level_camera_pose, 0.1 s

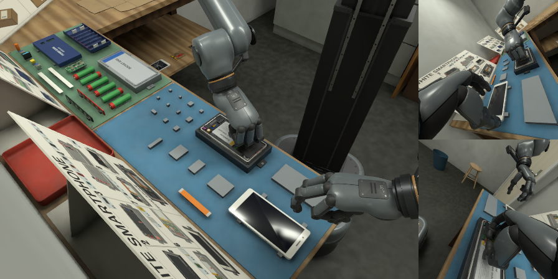R 77 577 525, 1 100 0, 57 0 -82, 0, tips 17 36 106, 25 55 107, 6 44 75, -13 40 67. L 195 522 302, -33 94 7, 91 34 -23, 60, tips 17 -8 124, 27 -84 125, 6 -85 124, -13 -41 67. Camera 604, 0 74 67, 100 1 0
R519644381501600500557500418000t500500500i500500500m500500500r500500500 L549630325467594507591534477060t500500500i500500500m500500500r500500500

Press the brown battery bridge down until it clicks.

R519647382501600501557501418000t500501502i500500502m500500498r500501499 L548631325467594508591534477060t500501500
